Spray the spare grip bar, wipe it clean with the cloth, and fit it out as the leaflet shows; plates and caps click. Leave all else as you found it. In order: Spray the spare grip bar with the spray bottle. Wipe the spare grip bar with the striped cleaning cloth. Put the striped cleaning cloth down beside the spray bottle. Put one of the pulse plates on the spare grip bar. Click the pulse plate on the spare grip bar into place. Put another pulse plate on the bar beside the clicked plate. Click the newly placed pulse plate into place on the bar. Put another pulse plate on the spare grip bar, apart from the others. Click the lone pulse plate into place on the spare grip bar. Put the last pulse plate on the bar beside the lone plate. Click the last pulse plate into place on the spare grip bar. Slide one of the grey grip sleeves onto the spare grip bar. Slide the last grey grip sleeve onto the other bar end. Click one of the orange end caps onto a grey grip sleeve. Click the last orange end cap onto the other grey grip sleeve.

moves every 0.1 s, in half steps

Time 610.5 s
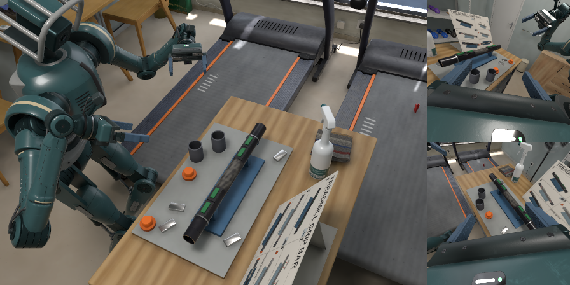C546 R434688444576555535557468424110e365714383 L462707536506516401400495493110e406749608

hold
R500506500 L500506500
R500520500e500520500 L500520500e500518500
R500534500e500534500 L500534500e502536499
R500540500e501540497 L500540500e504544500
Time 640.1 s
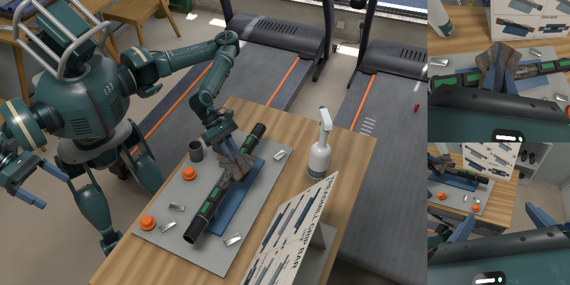C546 R383697401579555472489468406110e291722405 L503737457547570446425500434016e499694558

hold
hold
L493510488
L484510473
L477510458e513482443
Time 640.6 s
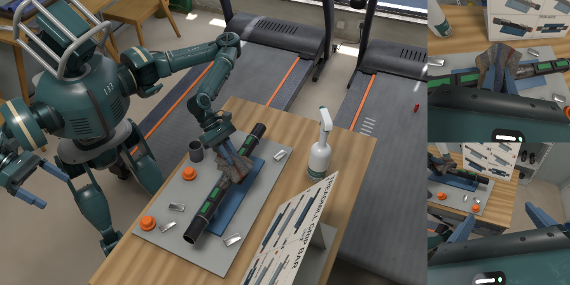C546 R384697401579555472489468406110e291723405 L500737453548570446425500434016e500693554

L474508453
L472508449
L472508449
L472508449
L473508451
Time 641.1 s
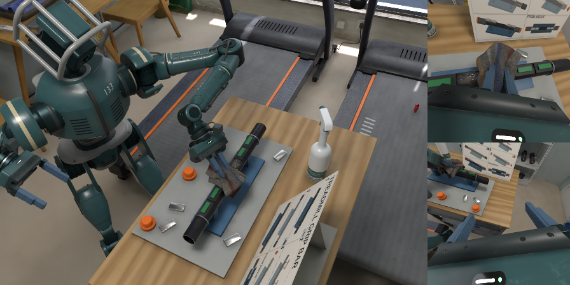C546 R384697401579555472489468406110e291722405 L493737440548570447425501434016e502689537

L476508456
L481508465
L495508491e499492491
L509508518
L520510537
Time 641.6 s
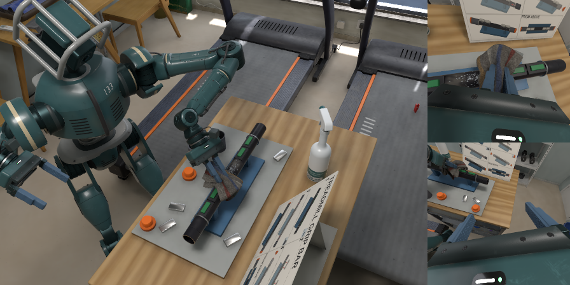C546 R383697401579555472489468406110e291722405 L492737437547570446425500434016e502688531

L527508549
L530508554
L532508553
L531508552
L531508552
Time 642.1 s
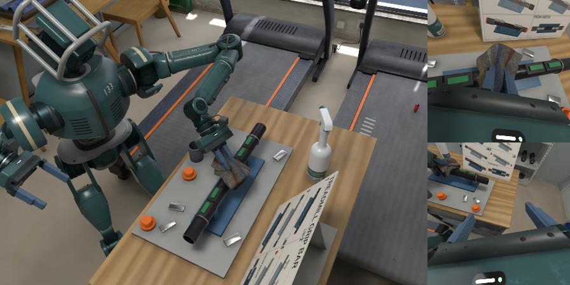C546 R384697401579555472489468406110e291723405 L499737450547570446425500434016e502691548

L526508547
L522508541
L515508526
hold
hold
hold
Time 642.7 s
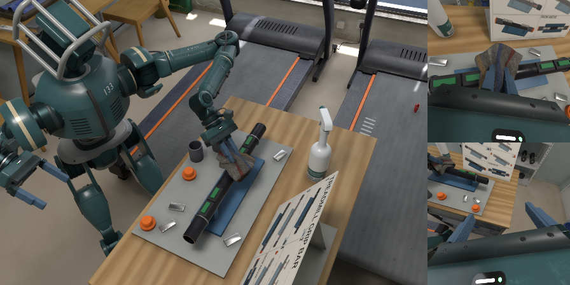C546 R383697401579555472489468406110e291723405 L502737456547570446425500434016e499694558

hold
L505500504
L505486504
L506456506
L512424512502498499500e494478513
L527406530500496500500e486482536
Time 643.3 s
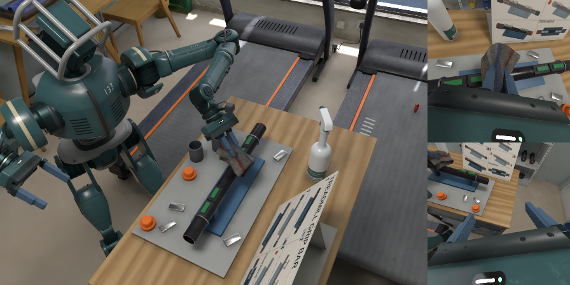C546 R384697401579555472489468406110e291722405 L504729458547571447425501434016e499691559

L548410553499494498500
L568434576499492498500
L582460586499490498500
L588482590499490498500
L592496587498488497500
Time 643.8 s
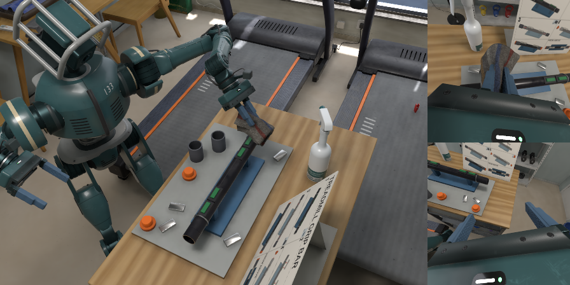C546 R384697401579555472489468406110e291723405 L521714476552570450430500429016e491697576

L596512580498488497500
L600528571499488498500
L602542558499488498500e480522521
L603554548499488498500
L602564535498486497500
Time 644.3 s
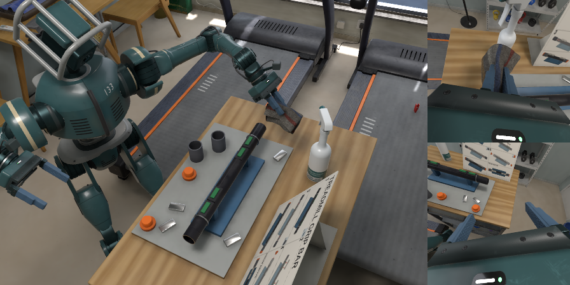C546 R384697401579555472489468406110e291722405 L547722493557568454437500422016e484703585

L600572527498486497500
L596576517498488497500
L595580511499488498500
L594584505499488498500
L592586499498488497500
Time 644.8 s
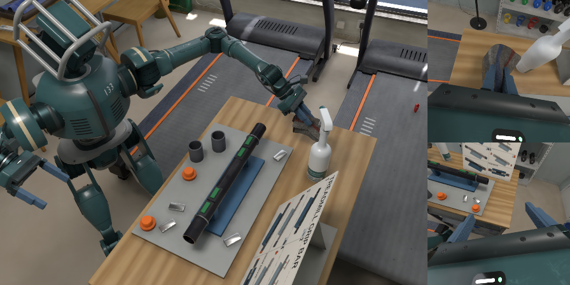C546 R384697401579555472489468406110e291722405 L570740498562567459445500417016e490700578

L587588490498488497500e542486426
L582588481499490498500e545490408
L566578475499492498500e539498409
L550564475e530510422
L526536482e518506452
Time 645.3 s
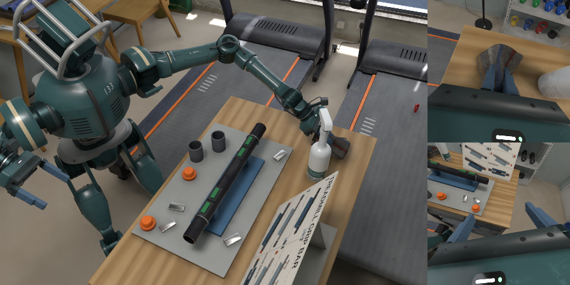C546 R384697401579555472489468406110e291723405 L592762495567565463451500413016e499699558

hold
L501502497
hold
hold
hold
hold
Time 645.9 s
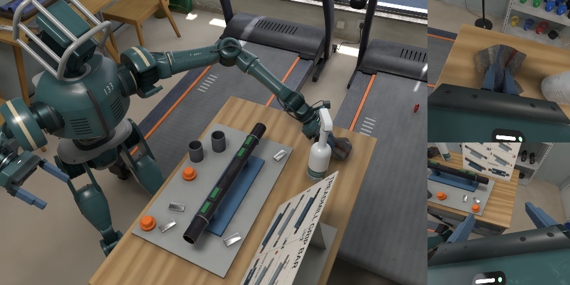C546 R384697401579555472489468406110e291722405 L593764494567565463451500413016e500700556

L501502497500498500540
L502502499500498500540
L502502499500500500540
L501500502500500500538
hold
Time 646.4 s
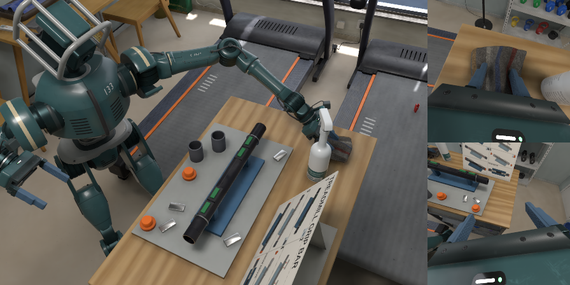C546 R384697401579555472489468406110e291722405 L593764494567565463452500412049e500700555

hold
hold
hold
hold
hold
L499470498502504499500
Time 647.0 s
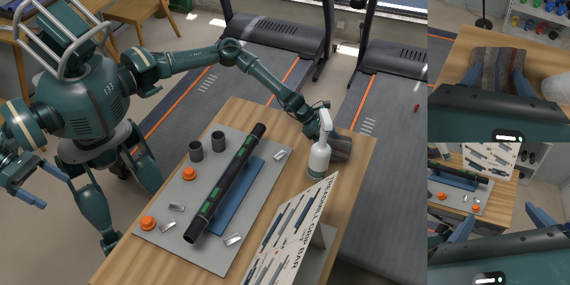C546 R384697401579555472489468406110e291722405 L593764494567565463452500412069e500700555

L499442498503512501500
L491438496505526501500
L481454495507538500500
L471466490507550500500
L458472488508556502477
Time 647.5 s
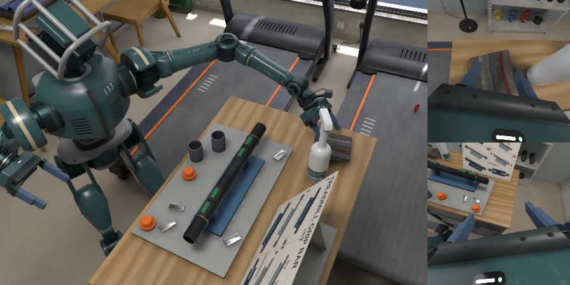C546 R384697401579555472489468406110e291722405 L588751492552568448427504431070e498698561

L451480487510560501500
L446486488510560501500
L444490489510560501500
L441494491510560501500
L442496493510560501500
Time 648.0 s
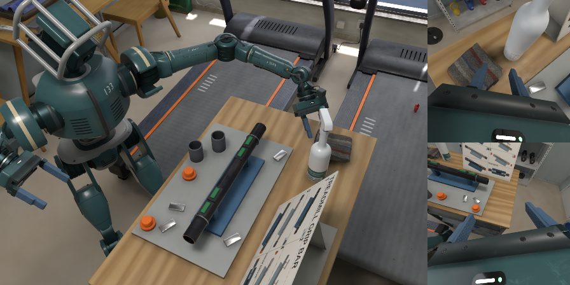C546 R384697401579555472489468406110e291722405 L574748489519573435403507479047e498699563

L442498493510560501500
L442498493510558501500
L443500494508558502500
L441500495508558502500
L442502497510560501500
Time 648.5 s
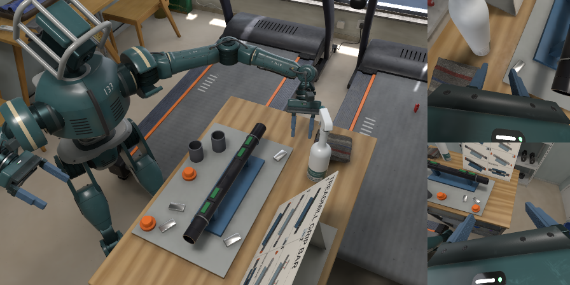C546 R384697401579555472489468406110e291722405 L558747488484578440405505531047e500699556

L443500499510558501500e509490460
L445500498510558501500
L452500501510550501500
L462502502508540502500
L478500502504526502500
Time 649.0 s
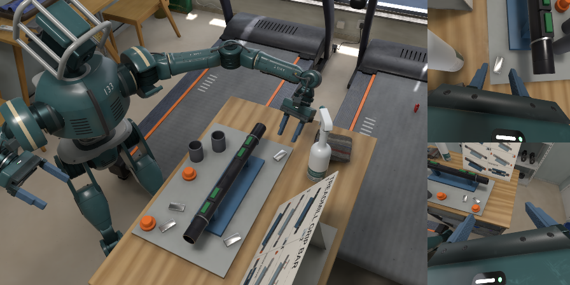C546 R384697401579555472489468406110e291722405 L546747488461582459428500569047e502697548

L490500499
hold
hold
hold
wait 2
L493528492
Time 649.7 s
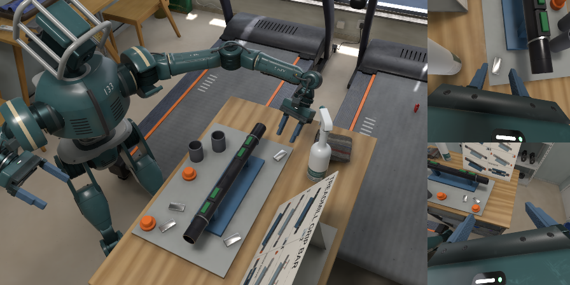C546 R384697401579555472489468406110e291722405 L546747488459582460429500571047e502697546

L486558485500502500500
L482576478
L482576478
L485556483
L491530493
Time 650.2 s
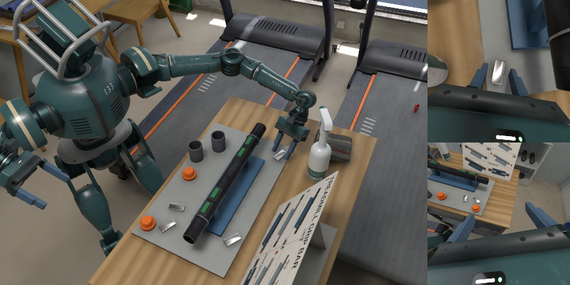C546 R384697401579555472489468406110e291722405 L541764483459582460430500572047e502703545

L496510498
hold
hold
L500500500502502499469
hold
L500500500500500500500
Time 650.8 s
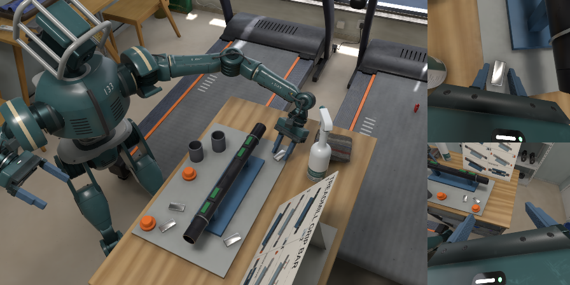C546 R384697401579555472489468406110e291722405 L541765483459582461431500572041e502703545

hold
hold
hold
hold
hold
L502464499500498500500
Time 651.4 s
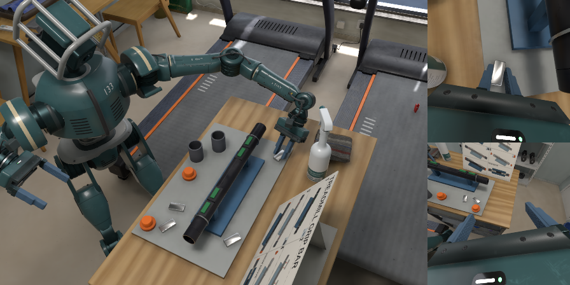C546 R384697401579555472489468406110e291722405 L541765483459582461430500572025e502703545

L500424500500494500500
Re502500499 L494388501500488500500e493456539
L483374503500480500500
L465376512500476500500
L441392521500476500500
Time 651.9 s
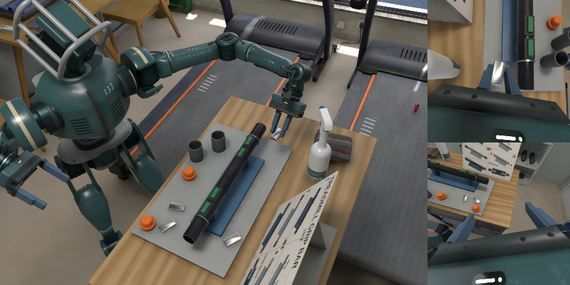C546 R384697401579555472489468406110e291723405 L536736485466583455420500560025e500695557

L416428531498478501500
L407468535498480501500
L429510526499484503500
L462532514501490502500
L486530504
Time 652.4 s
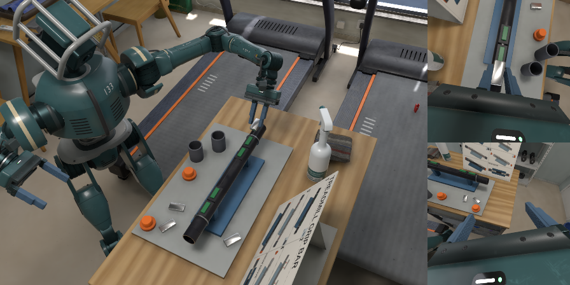C546 R384697401579555472489468406110e291723405 L519733491473583451412500548025e490699577

L497512502
hold
hold
hold
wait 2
L494500485
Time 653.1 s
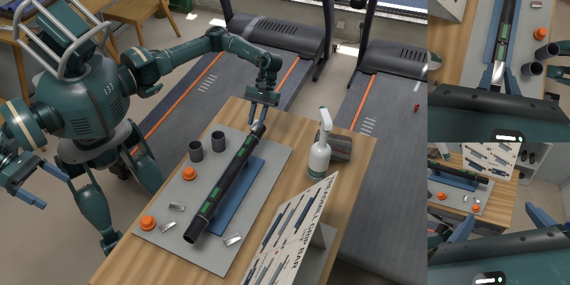C546 R384697401579555472489468406110e291723405 L519733491473583450412500548025e490699578

L484502470498500501500
L475504454
L472506449
L478510459
L486514476
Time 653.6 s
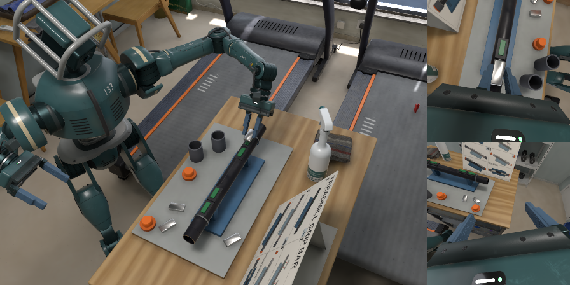C546 R384697401579555472489468406110e291723405 L514735480473582450412500548025e492698574

L494512490
hold
hold
hold
L501506502
L501512502
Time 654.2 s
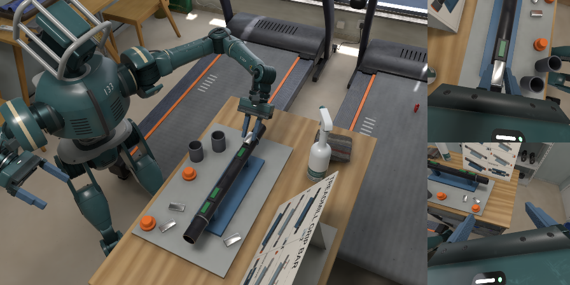C546 R384697401579555472489468406110e291723405 L513737479473582450412500548025e493698573

L501512502501498502500
L500504500501498502510
L500500500500500500507
hold
hold
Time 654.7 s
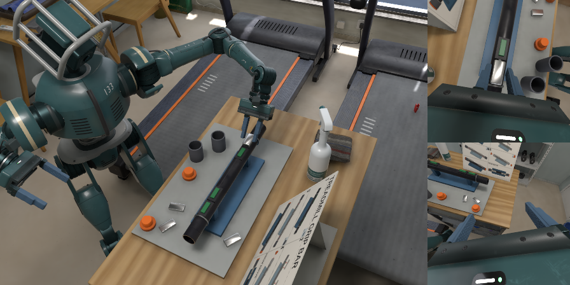C546 R384697401579555472489468406110e291723405 L513738480472582450412500548032e493698573

hold
L500490500
L500480500
L500484500
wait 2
L500498500500500500482
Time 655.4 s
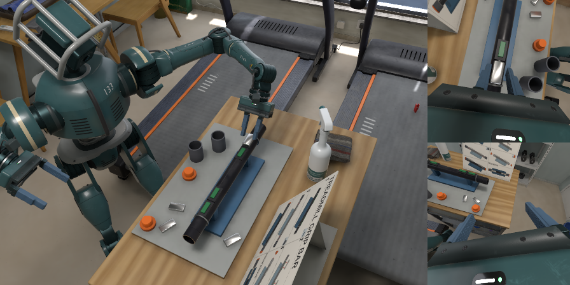C546 R384697401579555472489468406110e291723405 L513735480472582450412500548032e493698573

hold
hold
hold
hold
hold
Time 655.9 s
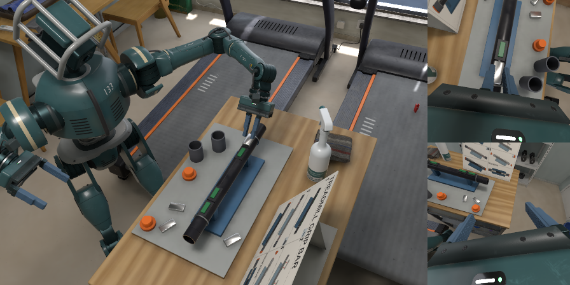C546 R384697401579555472489468406110e291723405 L513735480472582450412500548014e493698573

hold
hold
L499508498
L500518496
L499526494
L497528495
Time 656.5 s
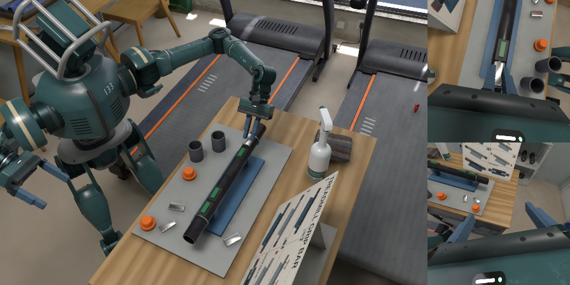C546 R384697401579555472489468406110e291723405 L513737479473582449412500548014e493698573

L497534495
hold
hold
L498520497
L500508500
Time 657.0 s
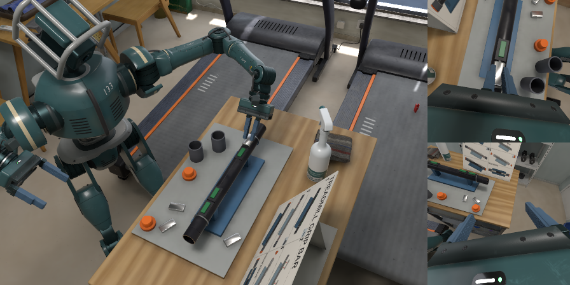C546 R383697401579554472489468406110e291723405 L513737479473582449412500548014e493698573

L501498502
L501492502500500500518
L501490502500500500500
hold
hold
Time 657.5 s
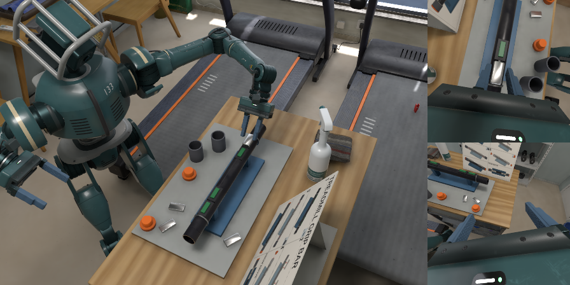C546 R384697401579555472489468406110e291723405 L513736479472582450412499548032e493698573

hold
L500510500
L500518500
hold
L501506502
hold
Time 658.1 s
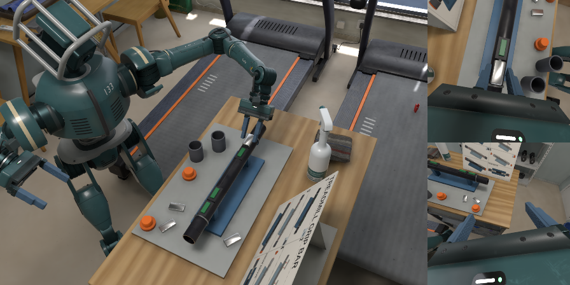C546 R384697401579555472489468406110e291723405 L513738480472582450412499548032e493698573

L500500500500500500483
hold
hold
hold
hold
L502496499
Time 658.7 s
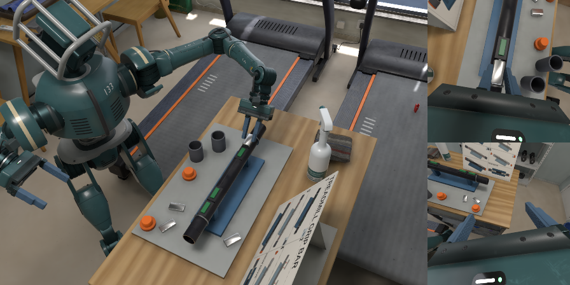C546 R384697401579555472489468406110e291723405 L513738480472582450412499548025e493698573

L502494499
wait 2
L502494499499500498515
hold
L500498500
hold
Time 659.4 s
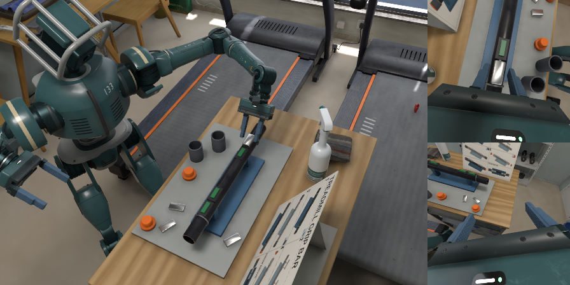C546 R384697401579555472489468406110e291723405 L514738479473582450412500548040e493698573

hold
hold
L503472510498500501500
L512446512
L523446472497504502500e519482461
L530466422494508506500e536468423
